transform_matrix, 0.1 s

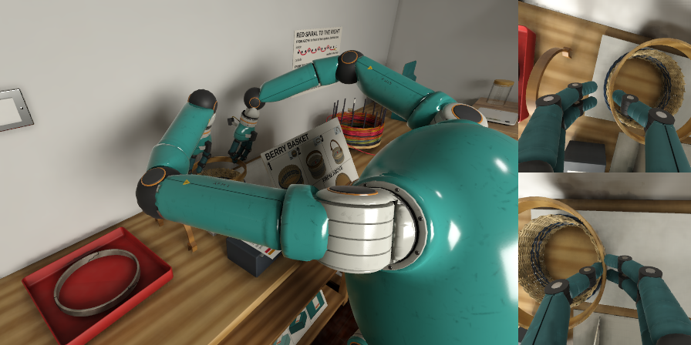R 657 -55 137, 26 16 -95, 15 -98 -12, 0, tips 0 -8 145, 12 7 146, -12 8 146. L 622 143 177, 30 3 -95, 21 -98 4, 20, tips 0 19 146, 12 -18 147, -12 -18 146. Base. Camera -58 541 609, 62 -61 -50, -71 -71 0
right matrix: 0.954 0.154 0.257 0.657 0.116 -0.981 0.156 -0.055 0.276 -0.119 -0.954 0.137; gripper: 0.000; thumb: 0.000 -0.008 0.145; index: 0.012 0.007 0.146; middle: -0.012 0.008 0.146
left matrix: 0.930 0.215 0.299 0.622 0.217 -0.976 0.026 0.143 0.297 0.041 -0.954 0.177; gripper: 0.020; thumb: 0.000 0.019 0.146; index: 0.012 -0.018 0.147; middle: -0.012 -0.018 0.146
base: 0.000 0.000 0.000

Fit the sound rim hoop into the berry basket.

right matrix: 0.947 0.194 0.256 0.661 0.159 -0.975 0.152 -0.048 0.279 -0.104 -0.955 0.138; thumb: 0.000 0.011 0.134; index: 0.012 -0.008 0.138; middle: -0.012 -0.008 0.139
left matrix: 0.930 0.215 0.299 0.622 0.217 -0.976 0.025 0.143 0.297 0.041 -0.954 0.177; thumb: 0.000 0.020 0.145
